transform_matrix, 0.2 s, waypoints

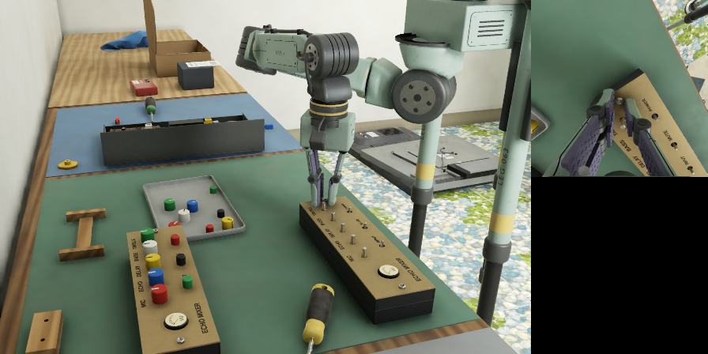R 490 126 66, 0 0 -100, -81 59 0, 13. Base. Camera 854 943 487, -27 -88 -40, -95 30 -1
matrix: -0.585 -0.811 0.000 0.490 -0.811 0.585 -0.005 0.126 0.004 -0.003 -1.000 0.066; gripper: 0.013
base: 0.000 0.000 0.000

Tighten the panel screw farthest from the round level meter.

matrix: -0.534 -0.845 -0.002 0.490 -0.845 0.534 -0.001 0.127 0.002 0.001 -1.000 0.065; gripper: 0.000
